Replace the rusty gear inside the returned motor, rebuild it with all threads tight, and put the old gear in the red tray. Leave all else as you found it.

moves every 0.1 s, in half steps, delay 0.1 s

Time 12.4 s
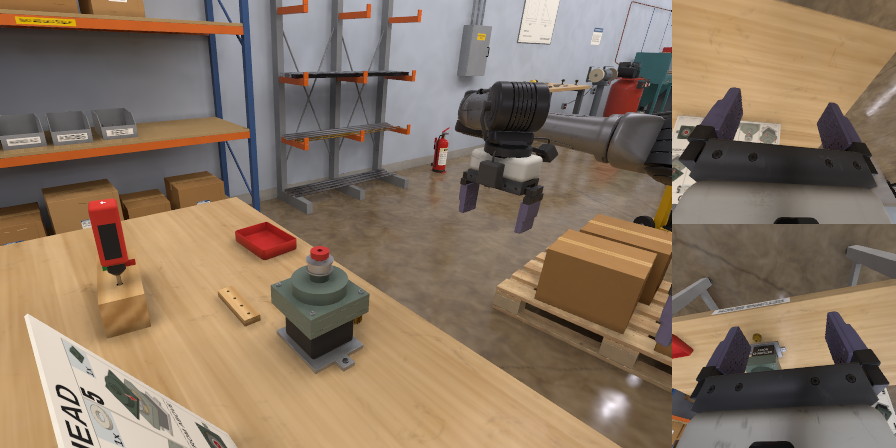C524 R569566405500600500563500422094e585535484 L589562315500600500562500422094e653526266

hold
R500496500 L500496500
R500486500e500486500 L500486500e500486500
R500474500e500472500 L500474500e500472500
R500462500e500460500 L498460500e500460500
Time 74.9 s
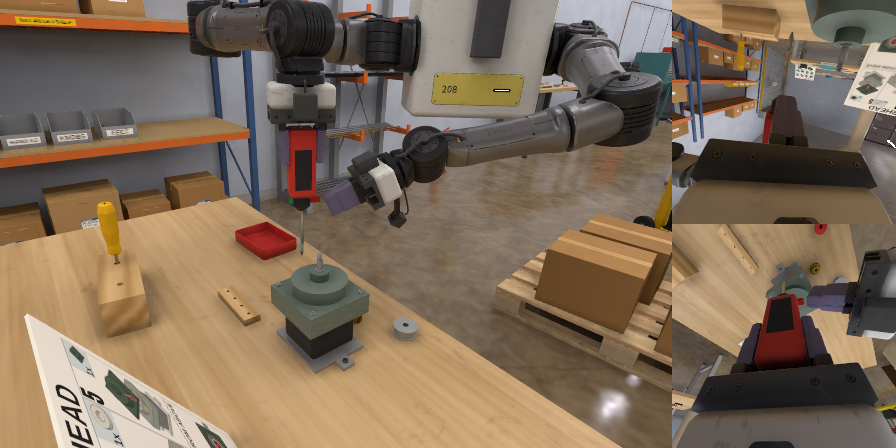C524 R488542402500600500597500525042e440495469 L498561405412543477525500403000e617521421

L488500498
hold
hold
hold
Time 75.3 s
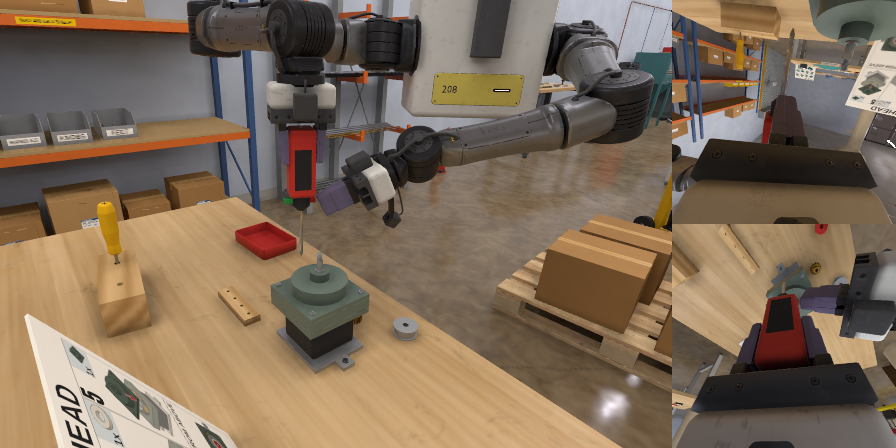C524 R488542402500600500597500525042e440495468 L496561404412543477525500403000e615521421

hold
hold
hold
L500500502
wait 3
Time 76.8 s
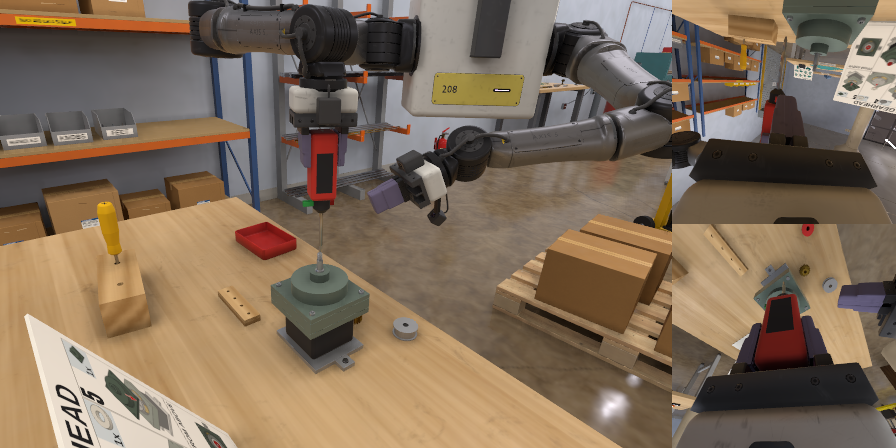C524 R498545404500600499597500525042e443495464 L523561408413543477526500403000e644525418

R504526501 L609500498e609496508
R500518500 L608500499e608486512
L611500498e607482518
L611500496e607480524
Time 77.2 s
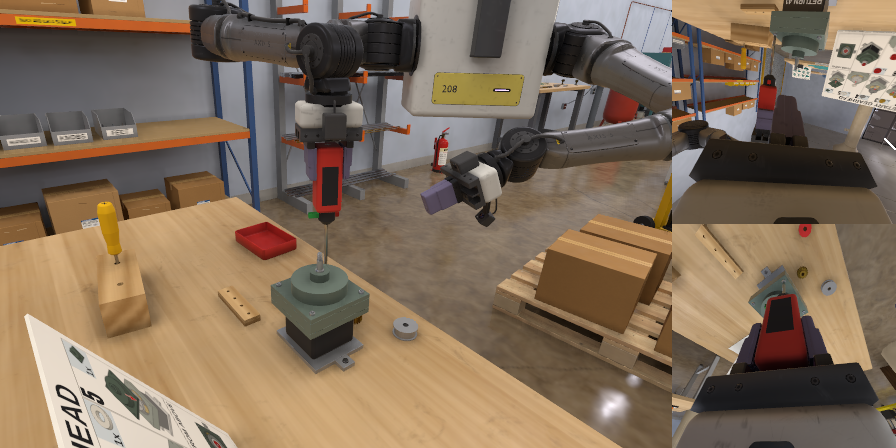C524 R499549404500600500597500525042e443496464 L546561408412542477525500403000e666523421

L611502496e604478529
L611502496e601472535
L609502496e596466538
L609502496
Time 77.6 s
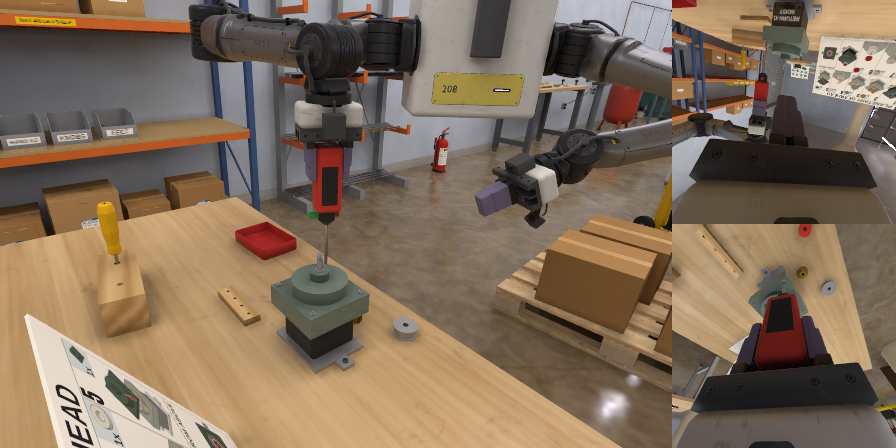C524 R499549404500600500597500525042e443497464 L566561408412542477525500403000e682520426

L603502496
L595500497
L570500498
L546500497
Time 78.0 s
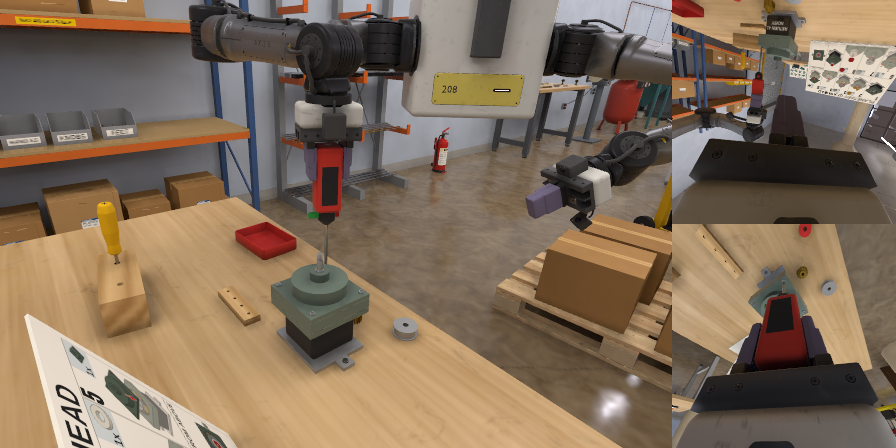C524 R499549404500600500597500525042e443497464 L588562407412542477525500403000e702511437

L521500498
hold
hold
hold
R500508500
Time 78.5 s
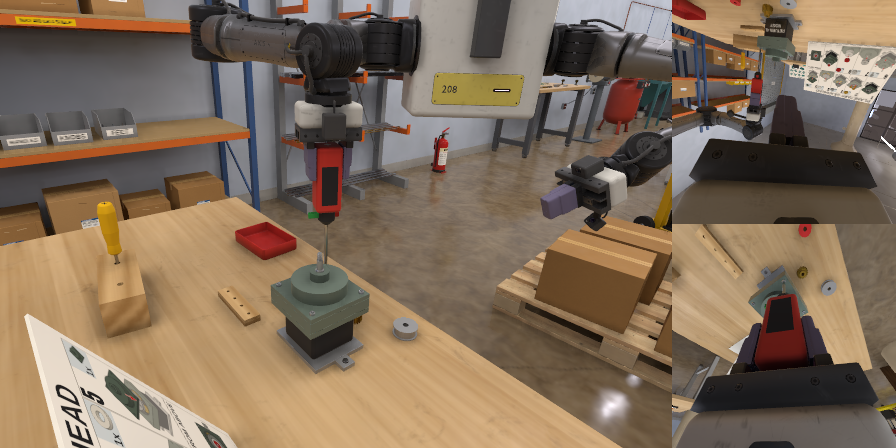C524 R499549404500600500597500525042e443497464 L591562407412543477525500403000e704510438

R500512500
R500516500
R500518502
R502520502 L502500502
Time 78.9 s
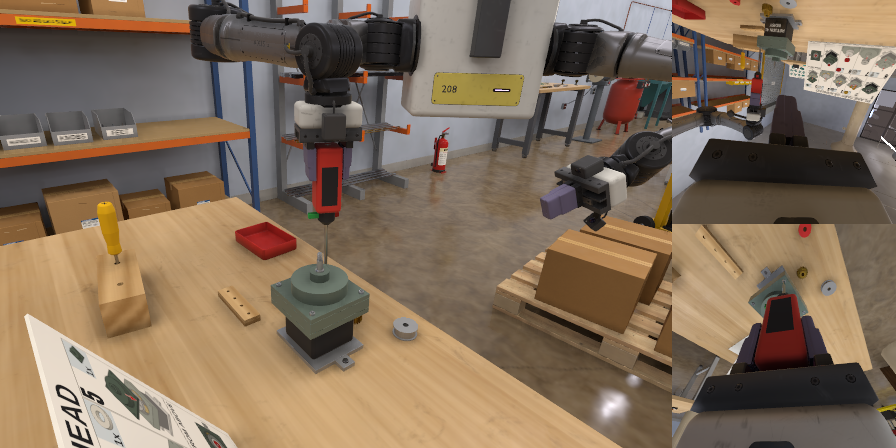C524 R499549404500600500597500525042e443497463 L591562407412542477525500403000e704510438

hold
hold
R500520502
hold
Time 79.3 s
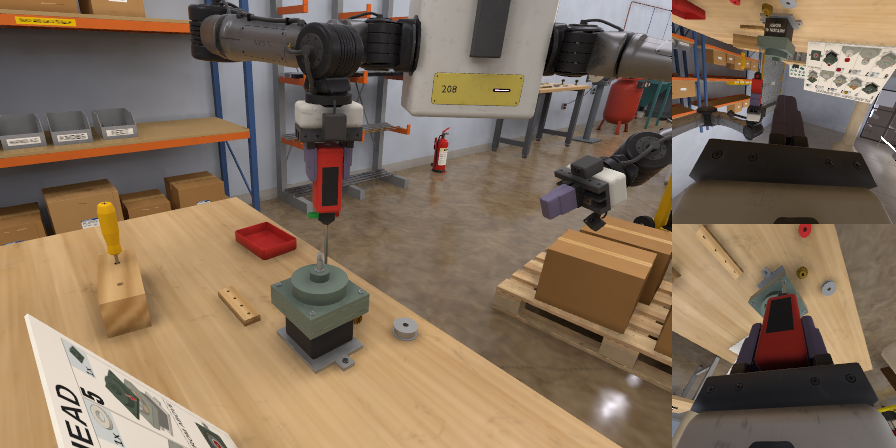C524 R499549404500600500597500525042e443497463 L591562407412542477525500403000e704510438

R500520502
hold
hold
R500520502
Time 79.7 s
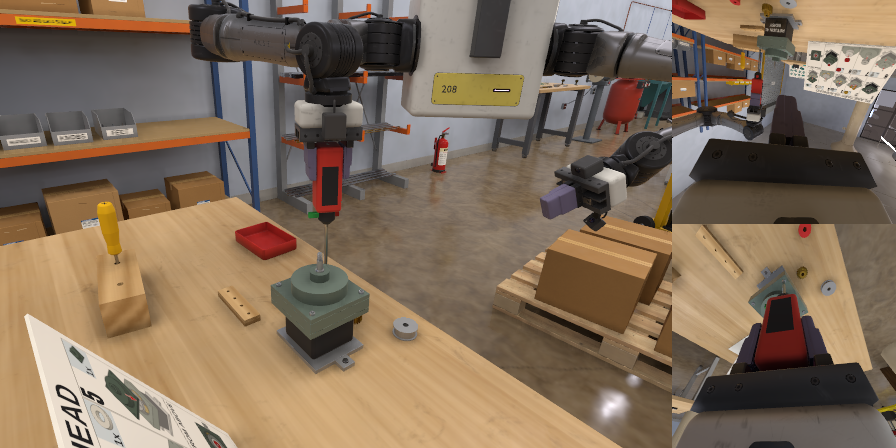C524 R499549404500600501597500525042e443497463 L591562407412542477525500403000e704510438

hold
hold
R499520504
hold
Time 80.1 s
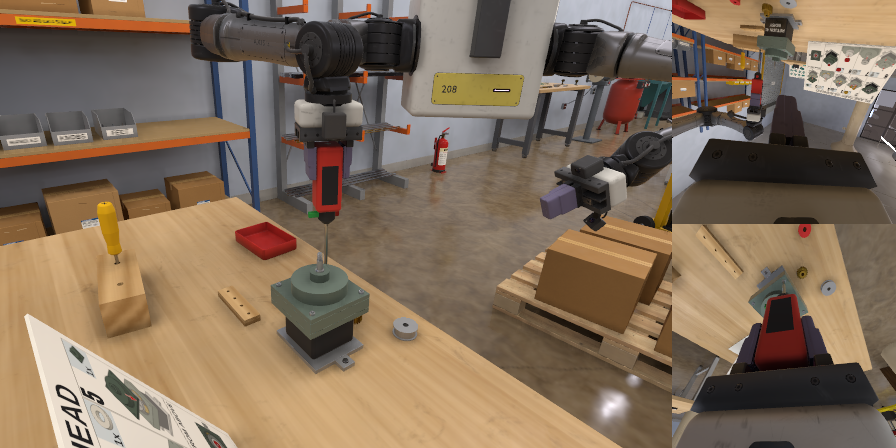C524 R499548404500600501597500525042e443497463 L591562407412542477525500403000e704510438

R500520502
R502520502
hold
hold
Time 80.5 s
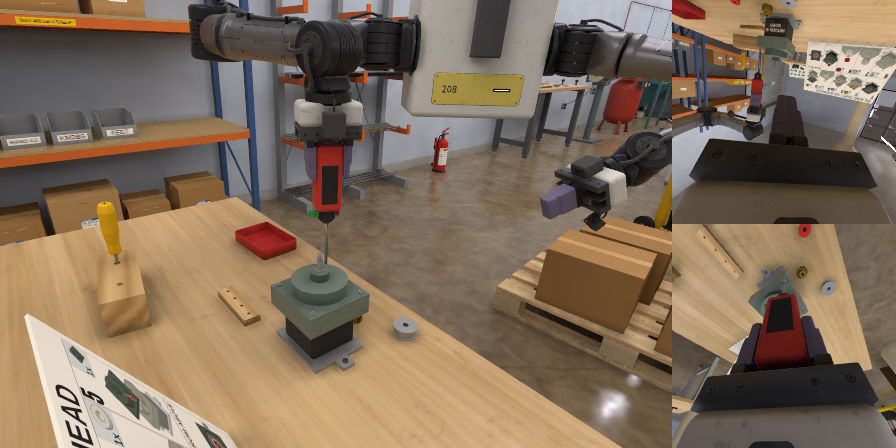C524 R499548404500600500597500525042e443497463 L591561407412542477525500403000e704510438

R500520502
hold
hold
R500520502
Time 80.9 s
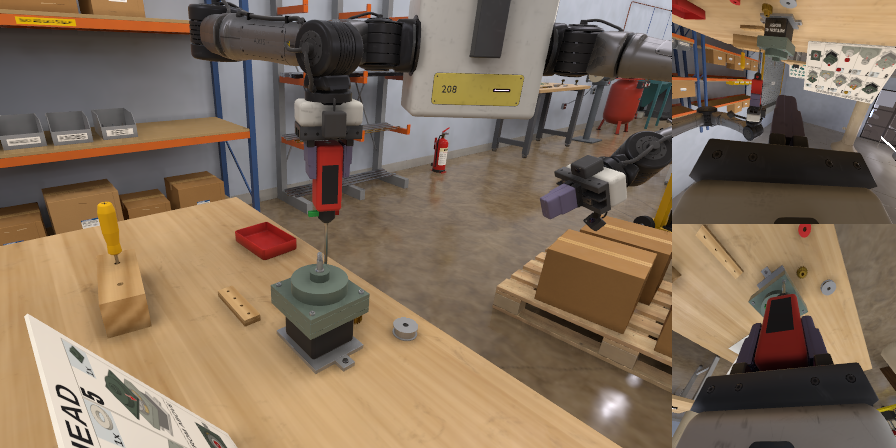C524 R499548404500600500597500525042e443496463 L591561407412542477525500403000e704510438

hold
hold
R501518504
hold
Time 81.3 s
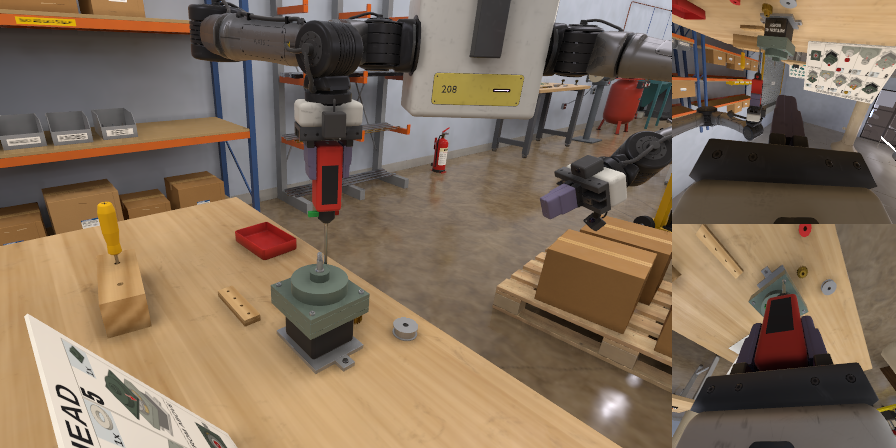C524 R499548404500600500597500525041e443497463 L591561407412542477525500403000e704510438

hold
hold
R500516502
R500510502
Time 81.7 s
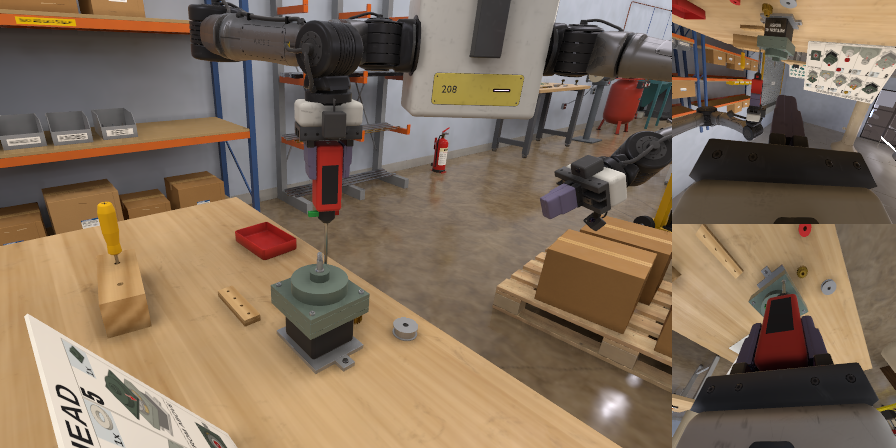C524 R499548404500600500597500525042e443497463 L591561407412542477525500403000e704510438

R502502502
R502500502
hold
hold
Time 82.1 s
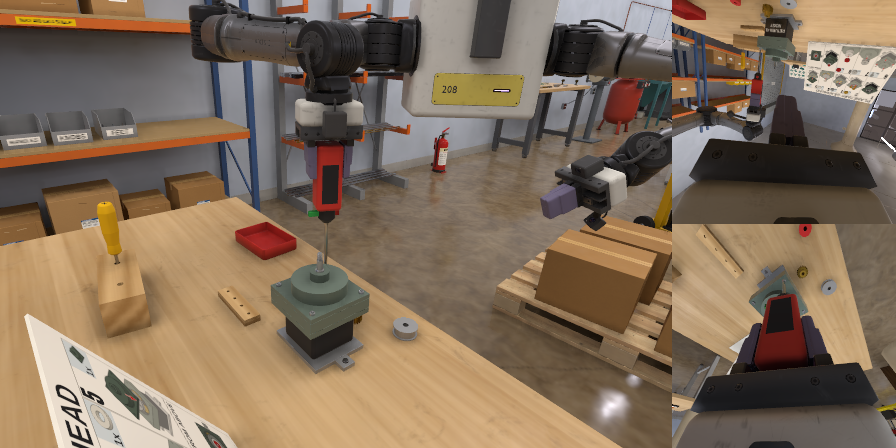C524 R499548404500600500597500525042e443497464 L591561407412543477525500403000e704510438

hold
hold
R500486500
R503470496
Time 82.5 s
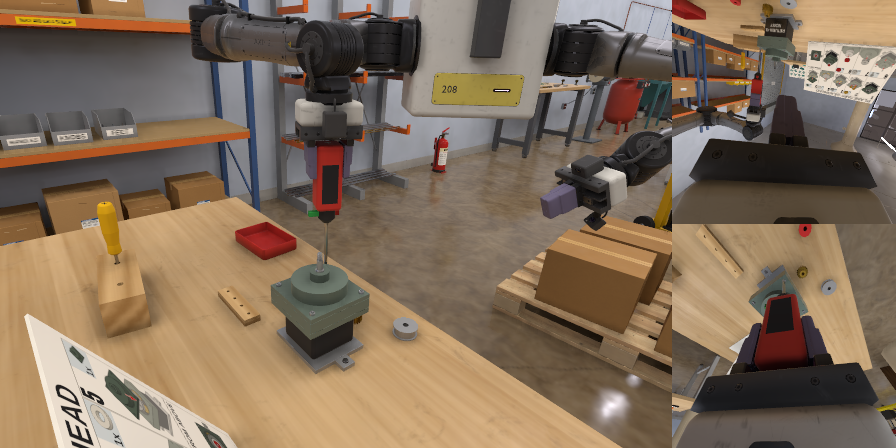C524 R499548404500600500597500525042e443496464 L591561407412543477525500403000e704510438

R514456482
R528454463
R545466440
R558486426e552486425
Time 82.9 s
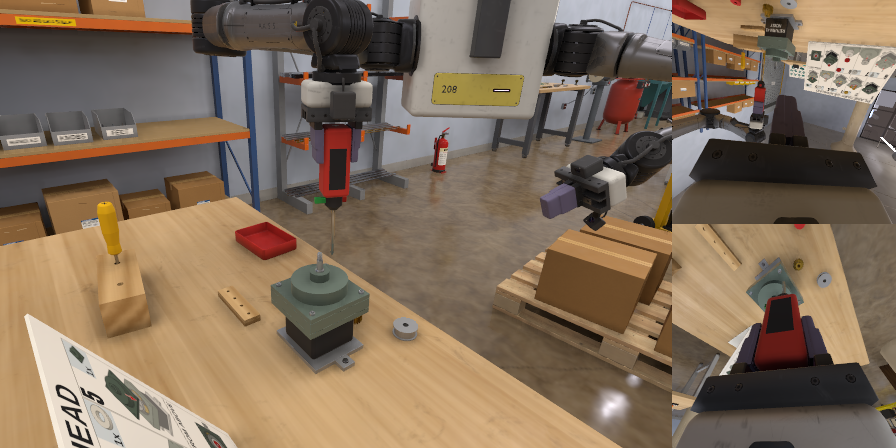C524 R504540397500600500597500525042e447493456 L591561407412543477525500403000e704510438

R557514430e553494429
R544532444
R523542468
R509540487
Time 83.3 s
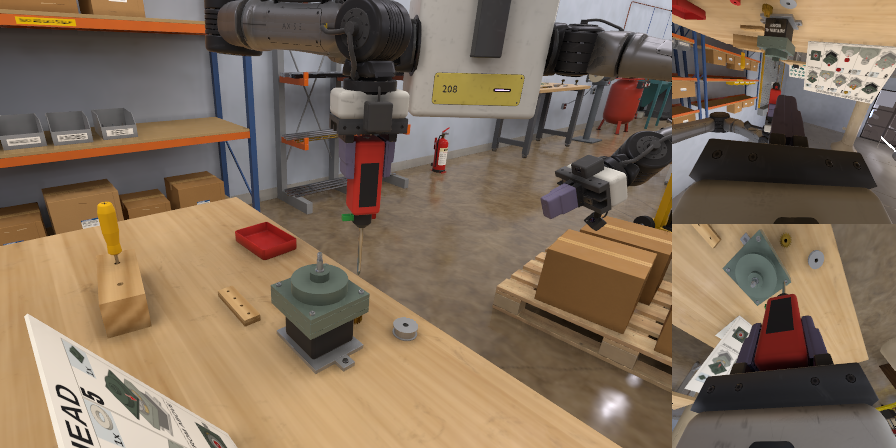C524 R513545386500600500597500525042e457494444 L591561407412543477525500403000e704510438

R501530496
R500520500
R500512500
R500512502
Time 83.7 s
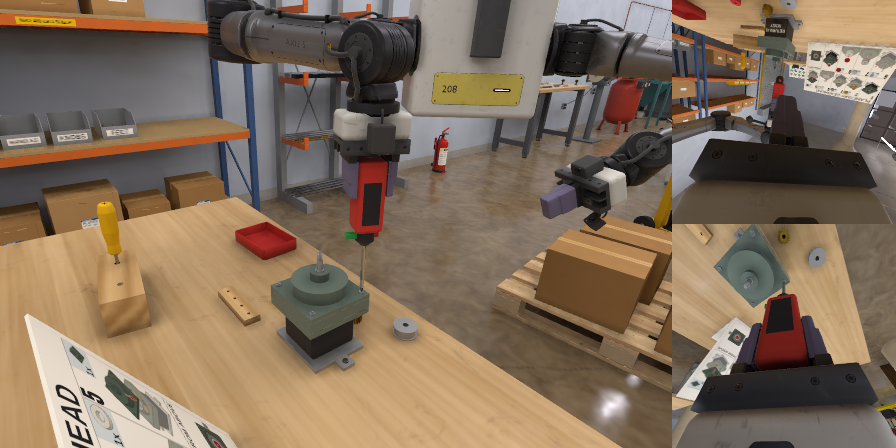C524 R514549385500600499597500525042e457496444 L591561407412543477525500403000e704510438

R500514502
R500518502
hold
hold
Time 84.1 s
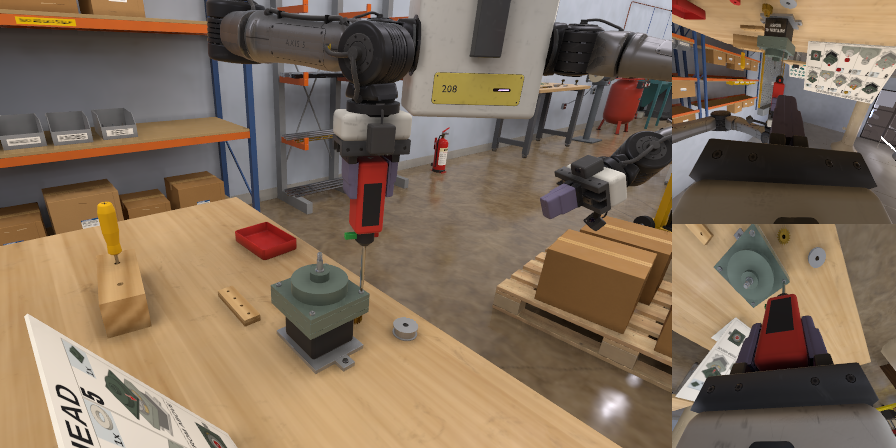C524 R514549385500600500597500525042e457496444 L591561407412542477525500403000e704510438

hold
hold
hold
hold
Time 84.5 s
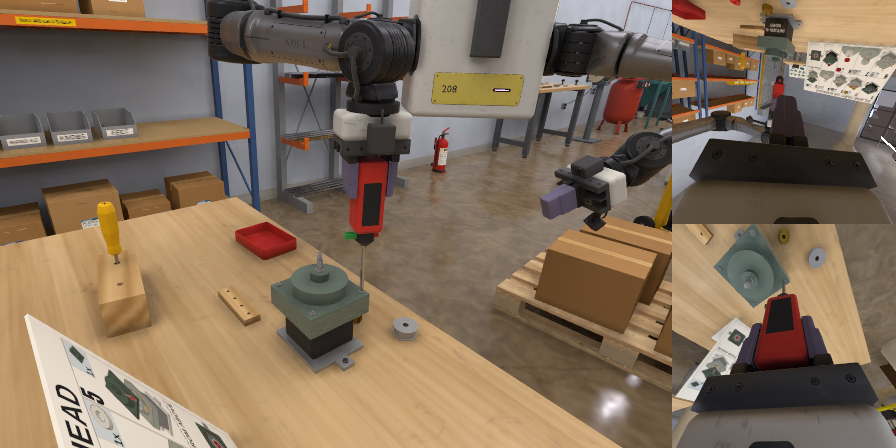C524 R514549385500600500597500525042e457496444 L591562407412542477525500403000e704510438

hold
hold
R499518504
hold
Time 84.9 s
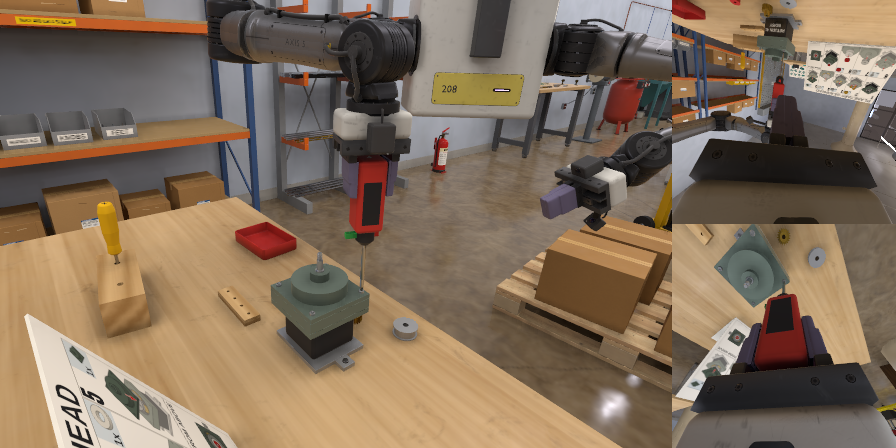C524 R514549385500600500597500525042e457496444 L591562407412542477525500403000e704510438

hold
hold
hold
hold
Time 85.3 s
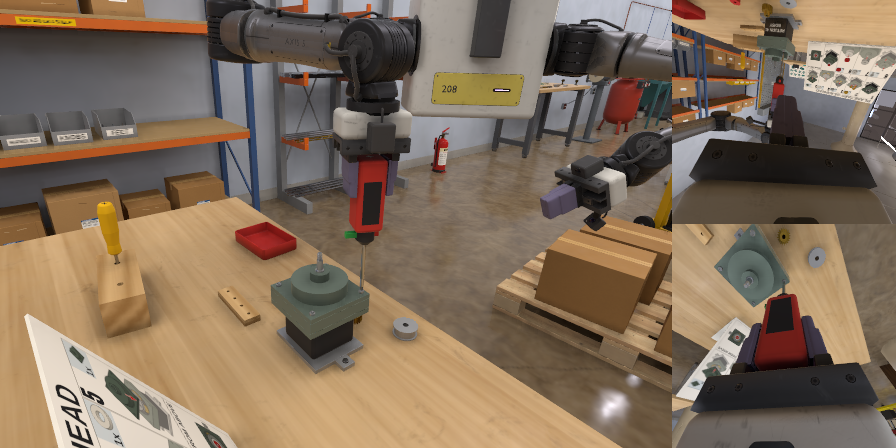C524 R514549385500600500597500525042e457496444 L591561407412542477525500403000e704510438

R499518504
hold
hold
hold
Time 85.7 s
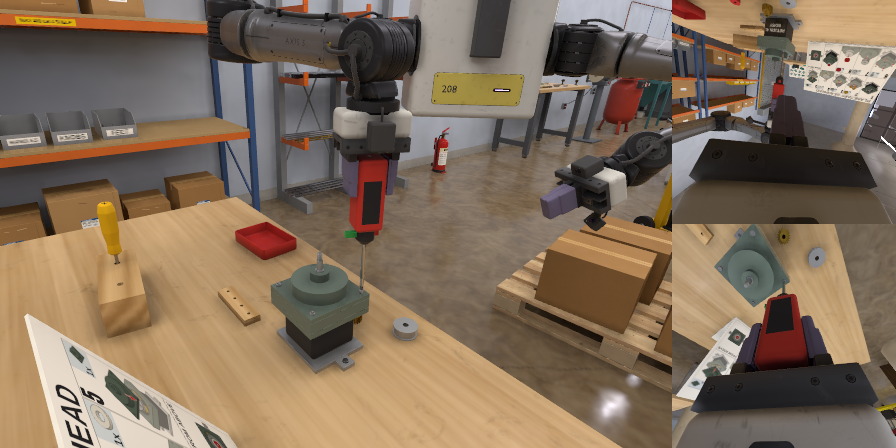C524 R514548385500600500597500525042e457496444 L591562407412542477525500403000e704510438

hold
hold
R499518504
hold
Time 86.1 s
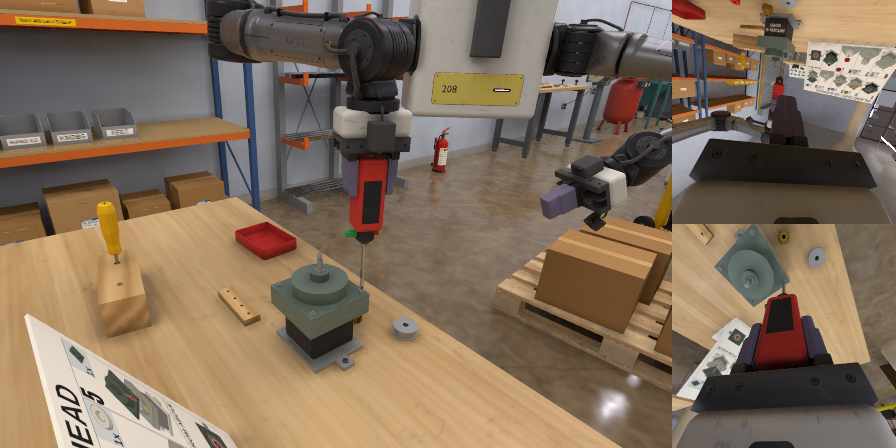C524 R514548385500600500597500525042e457496444 L591561407412542477525500403000e704510438

hold
hold
hold
hold
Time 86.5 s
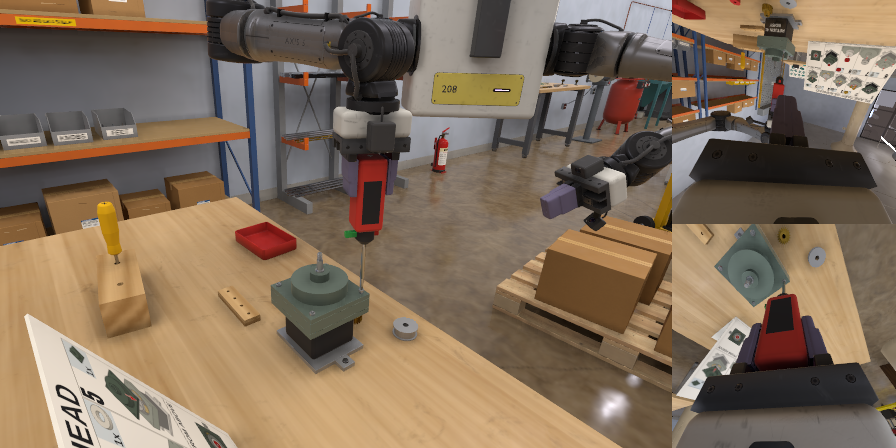C524 R514548385500600500597500525042e457496444 L591561407412542477525500403000e704510438

hold
R500516502
R500508502
R501502504
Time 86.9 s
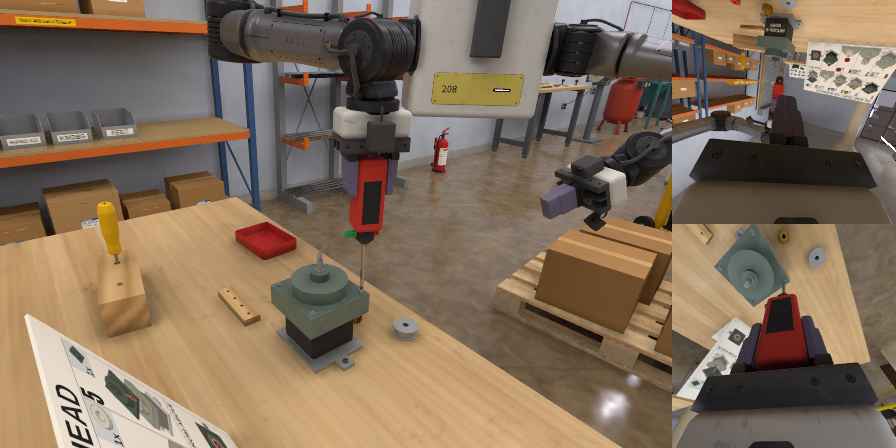C524 R514548385500600500597500525042e457496444 L591562407412543477525500403000e704510438

R499500504
R500500502
hold
hold
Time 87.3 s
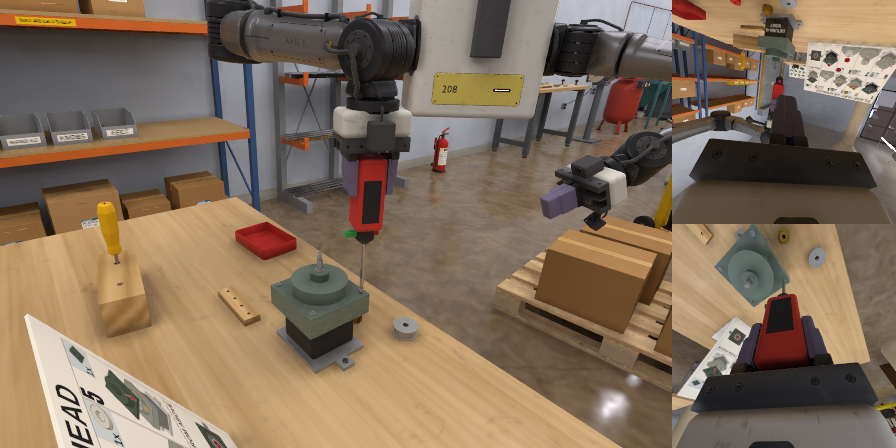C524 R514548385500600499597500525042e457496444 L591561407412543477525500403000e704510438

R500486500
R496470497
R480456486
R463452470
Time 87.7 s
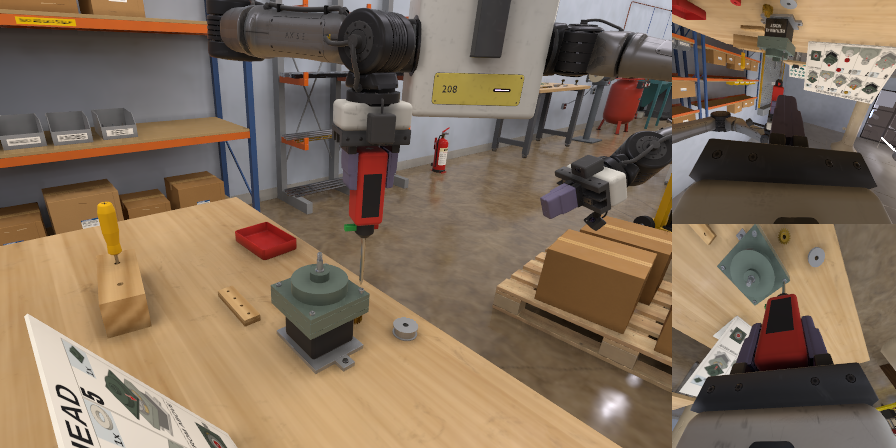C524 R512544384500600500597500525042e457494444 L591562407412543477525500403000e704510438

R440466453e500484502
R428488443e502492498
R430514445e506506493
R446532456e506514493
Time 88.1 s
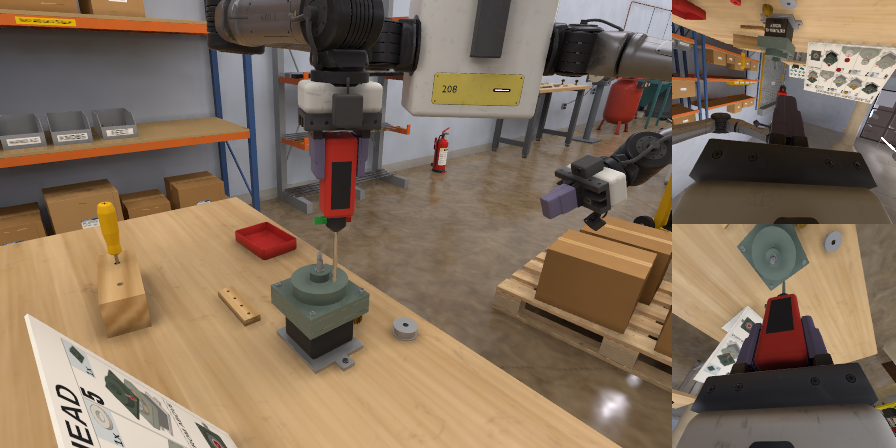C524 R499540374500600500597500525042e457493444 L591562407412543477525500403000e704510438

R468542475
R486540489
R496530497
R500518498
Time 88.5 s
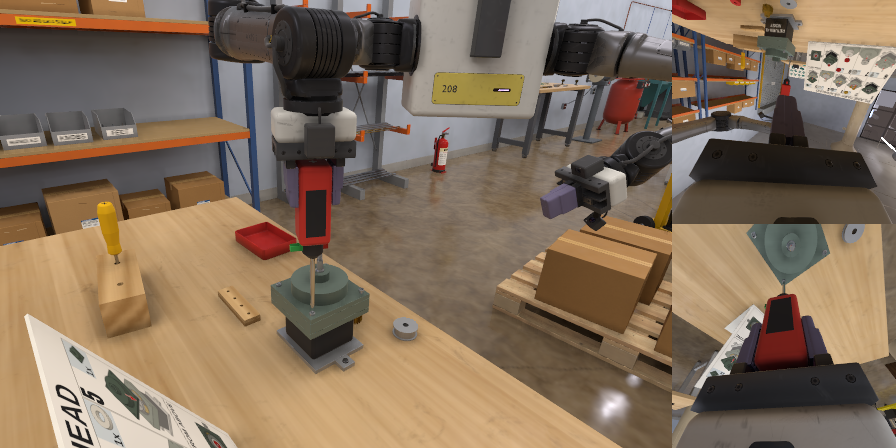C524 R495548371500600500597500525042e458497443 L591562407412543477525500403000e704510438

R500512498
R500512500
R500514502
R502518502
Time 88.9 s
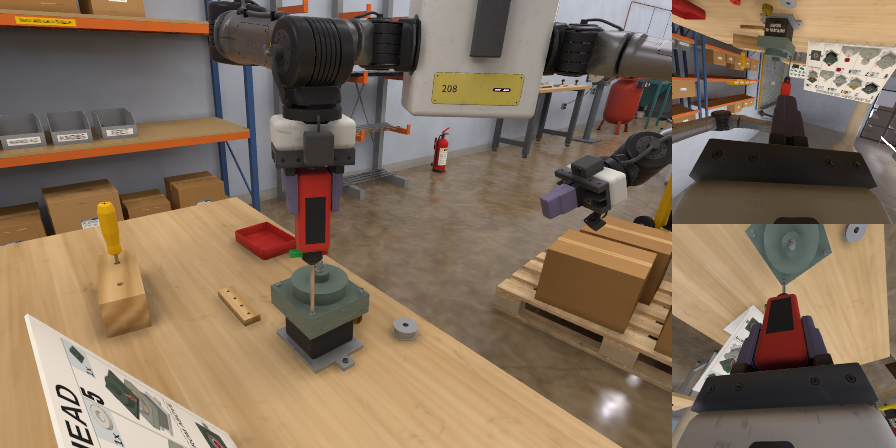C524 R495549370500600500597500525042e458497443 L591561407412543477525500403000e704510438

hold
hold
hold
hold
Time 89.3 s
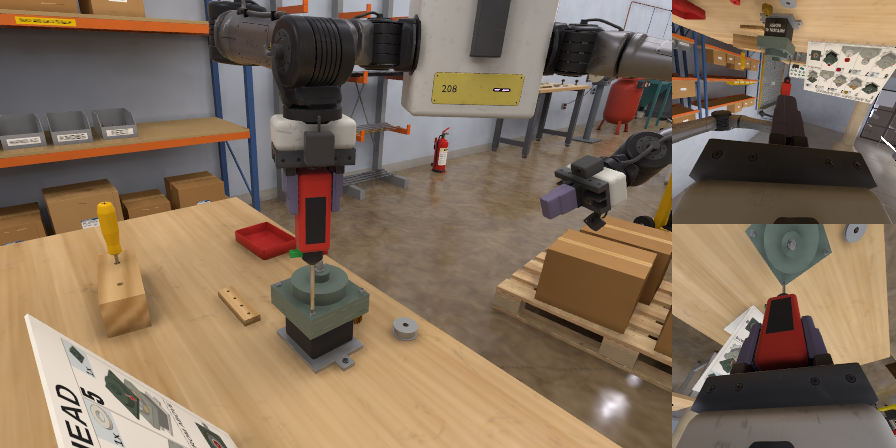C524 R495549370500600500597500525042e458497443 L591562407412542477525500403000e704510438

hold
hold
hold
R499518504
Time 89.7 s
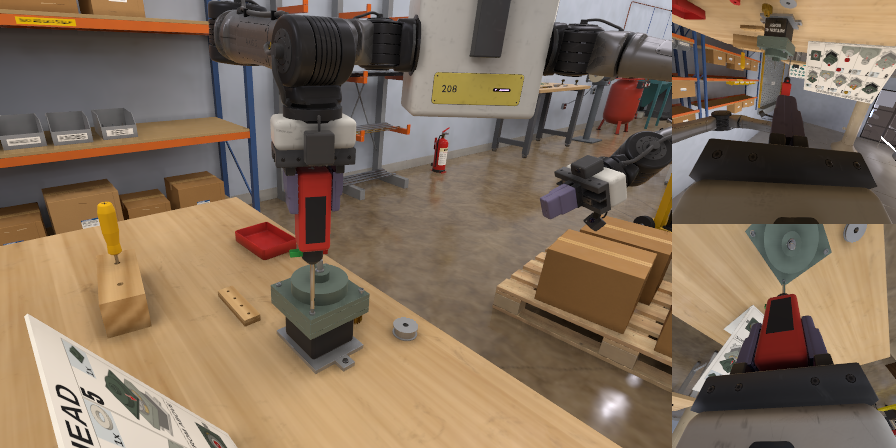C524 R495549370500600500597500525042e458497443 L591562407412542477525500403000e704510438

hold
hold
hold
hold
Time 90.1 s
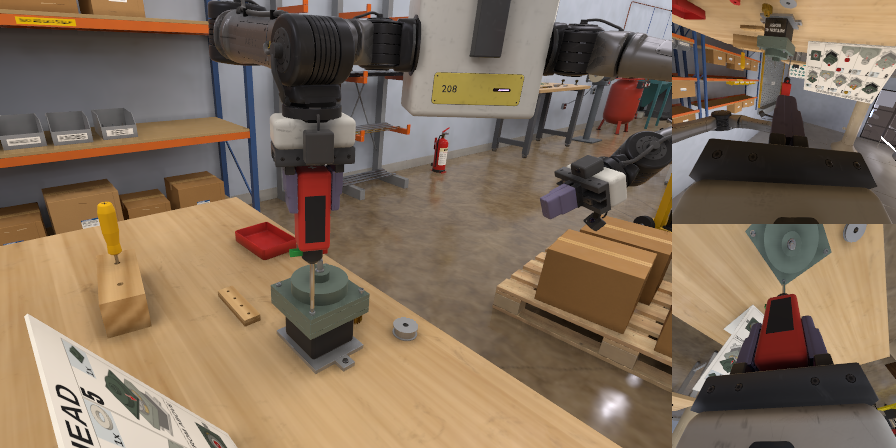C524 R495549370500600500597500525042e458497443 L591561407412542477525500403000e704510438

R501518504
hold
hold
hold
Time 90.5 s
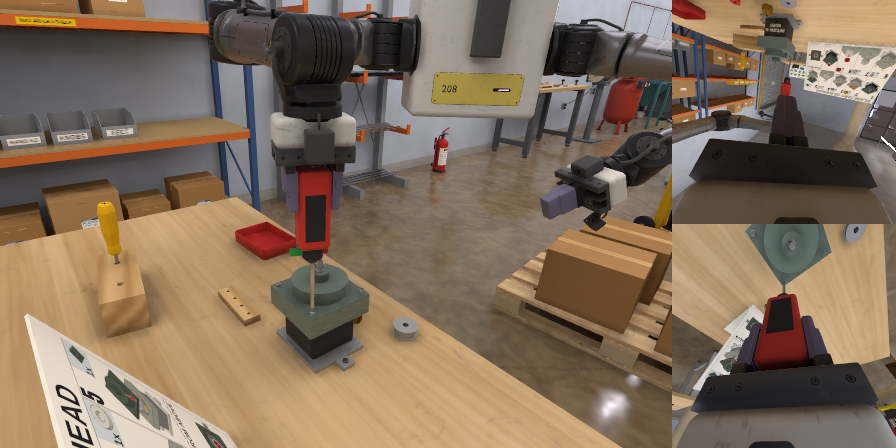C524 R495548370500600500597500525042e458497443 L591561407412542477525500403000e704510438

hold
hold
hold
R501518504
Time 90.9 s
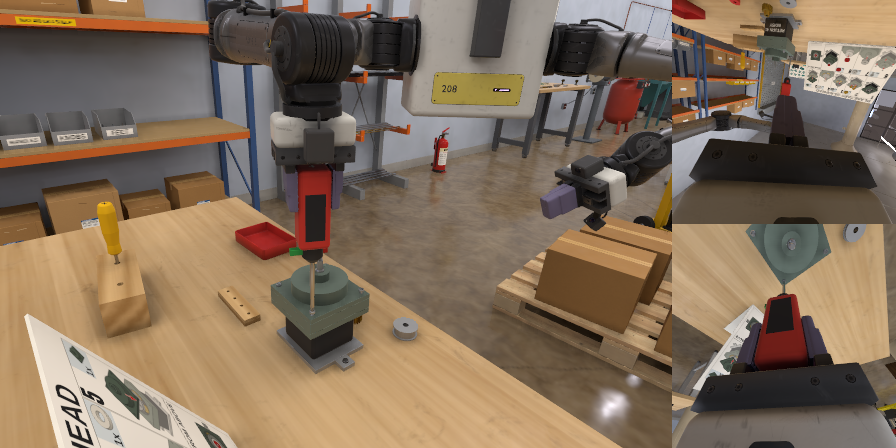C524 R495548370500600500597500525042e458497443 L591561407412542477525500403000e704510438

hold
hold
hold
hold
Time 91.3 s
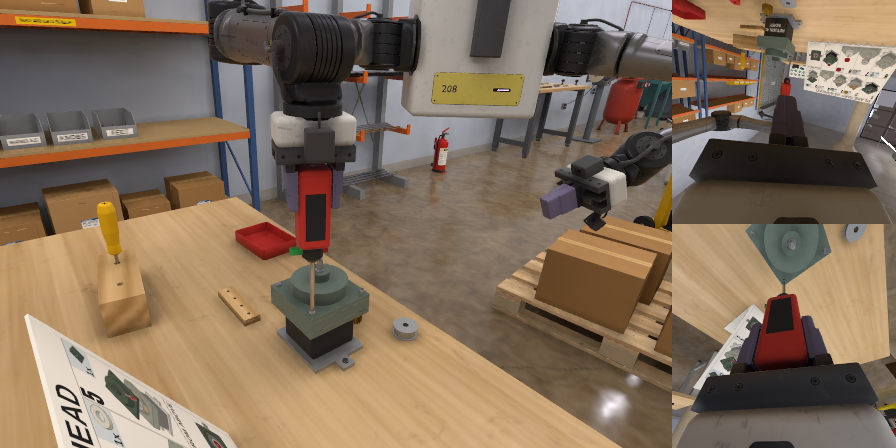C524 R495548370500600500597500525042e458497443 L591561407412542477525500403000e704510438

hold
hold
hold
R500516502
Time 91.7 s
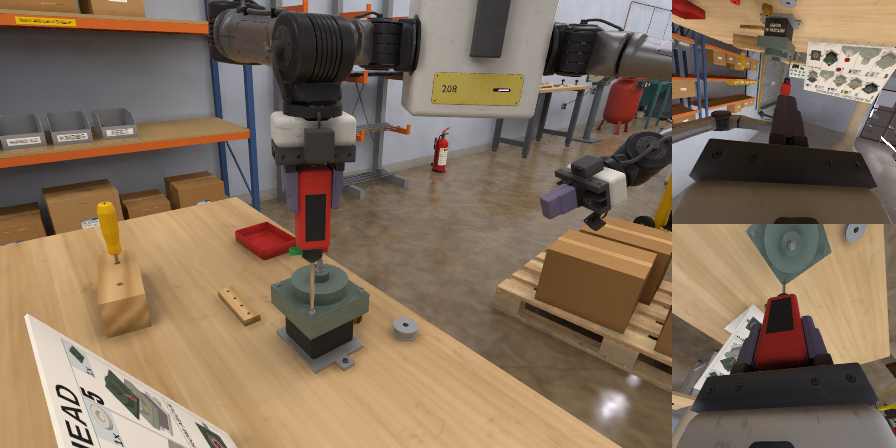C524 R495548370500600500597500525042e458497443 L591561407412542477525500403000e704510438

R500508502
R502502502
R501500504
R500500502
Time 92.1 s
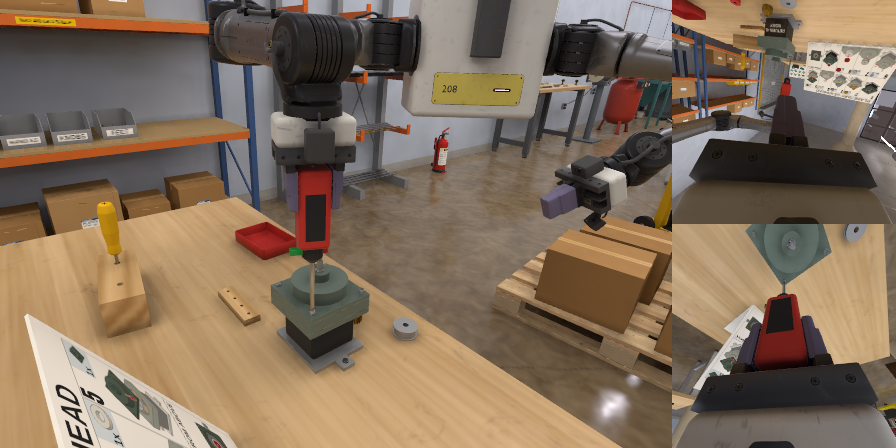C524 R495548370500600499597501525042e458497443 L591562407412543477525500403000e704510438

hold
R500500500
R500498500
R500486502
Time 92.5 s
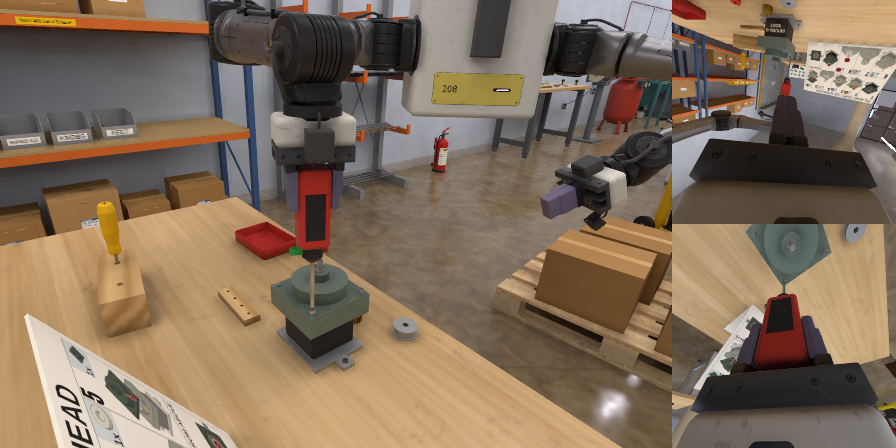C524 R495548370500600499597500525042e458497443 L591561407412543477525500403000e704510438

R497470504
R486456518
R471454533
R452468558e454484558
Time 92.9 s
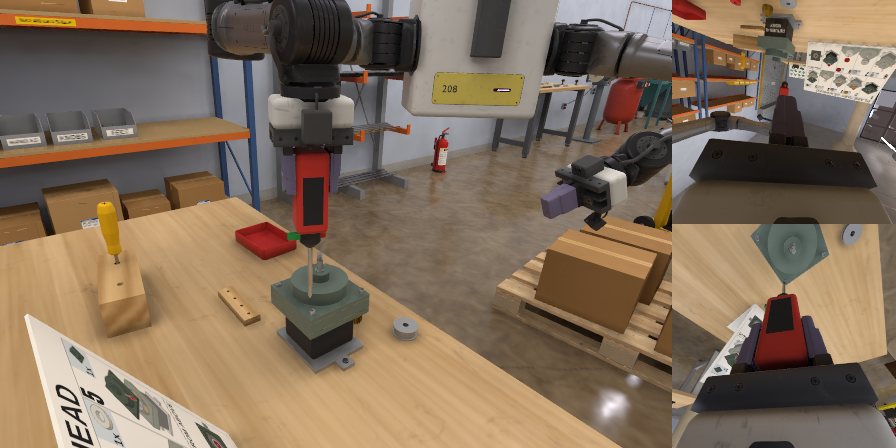C524 R493542373500600500597500525042e456495445 L591561407412543477525500403000e704510438

R442486574e444490576
R445514572
R458534557
R475542532
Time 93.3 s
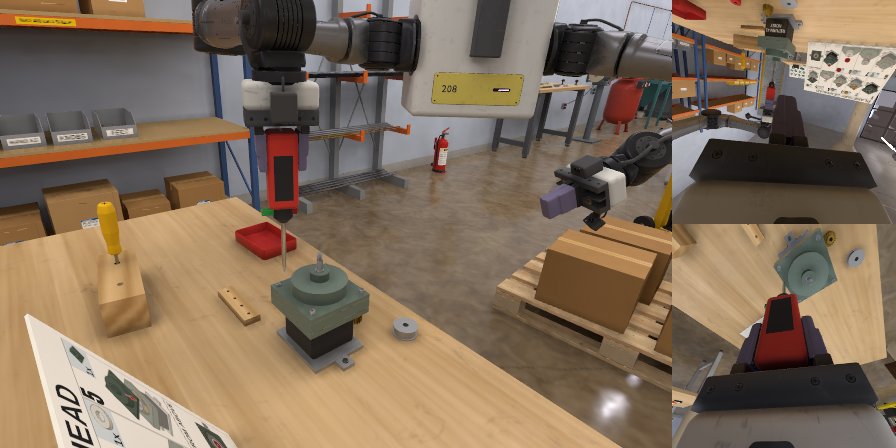C524 R481543388500600499597500525042e444495461 L591562407412543477525500403000e704510438

R489538512
R498528502
R500518500
R500512500
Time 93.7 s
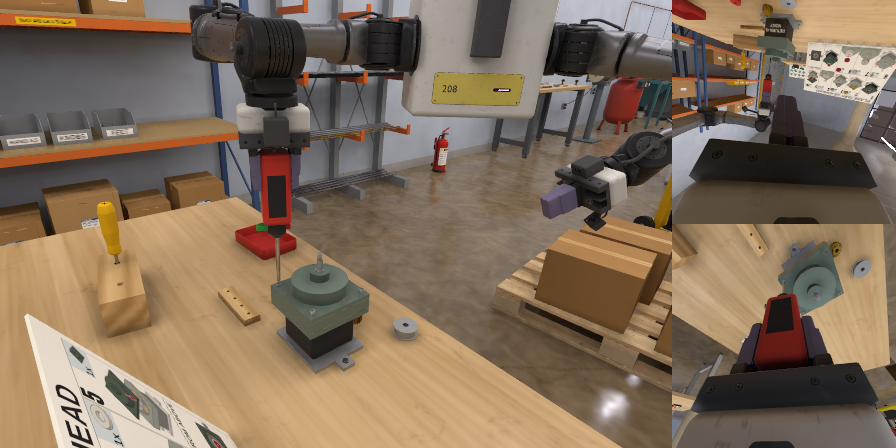C524 R480549389500600499597500525042e443497462 L591561407412543477525500403000e704510438

R500512500
R500514500
R500518502
hold
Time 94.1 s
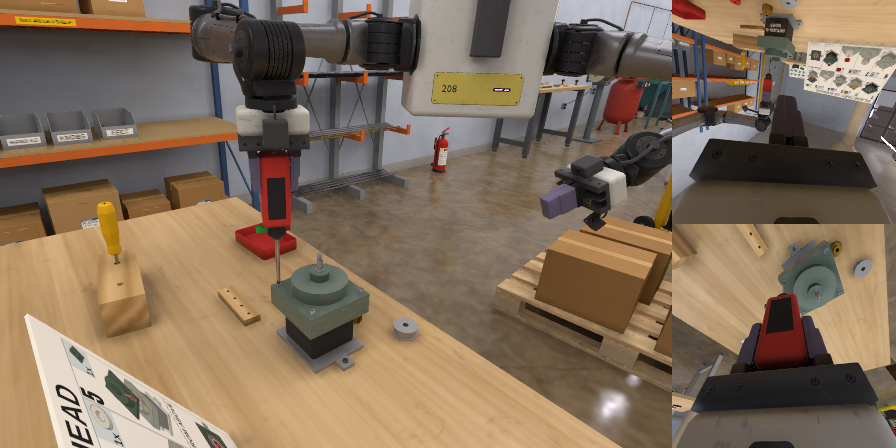C524 R480549389500600500597500525042e444497462 L591561407412542477525500403000e704510438

hold
hold
hold
hold
